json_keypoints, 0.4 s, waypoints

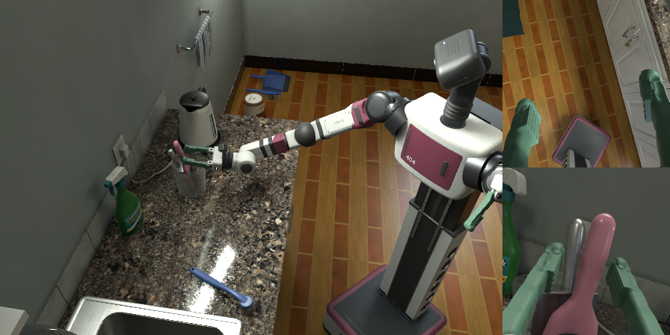R 591 -601 179, 80 -57 20, -59 -81 4, 45. L 296 296 450, 53 20 -83, 67 -70 26, 100. Camera 1074 492 1243, -41 -59 -69, -82 58 -1
{"right": {"points": [495.2, -532.5, 154.3, 609.9, -574.4, 177.6, 571.7, -627.1, 180.1]}, "left": {"points": [232.6, 271.7, 549.3, 335.9, 253.7, 465.6, 255.8, 337.6, 434.8]}}

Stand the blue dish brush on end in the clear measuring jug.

{"right": {"points": [464.8, -498.1, 159.9, 579.2, -540.6, 183.3, 540.9, -593.4, 184.1]}, "left": {"points": [232.7, 271.7, 549.3, 336.0, 253.7, 465.6, 255.9, 337.6, 434.8]}}
